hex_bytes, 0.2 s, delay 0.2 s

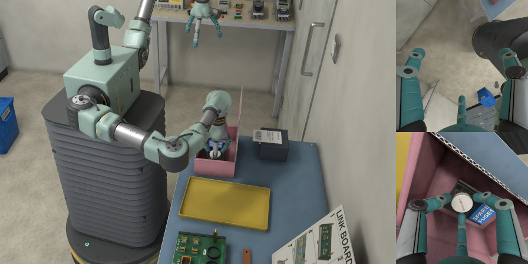R 94 1007 1152, 0 100 0, 9 0 100, 48, tips 0 -32 147, 29 16 147, -28 16 147. L 31 703 1544, 0 100 0, -28 0 -96, 142, tips 0 82 147, 71 -41 147, -71 -41 147. Base. Camera 1055, 2 62 78, 100 -3 0

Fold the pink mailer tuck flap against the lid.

889809663800800800A6B8008008008008008007F480B801800800800800800800000800800800800800800800800800800800800
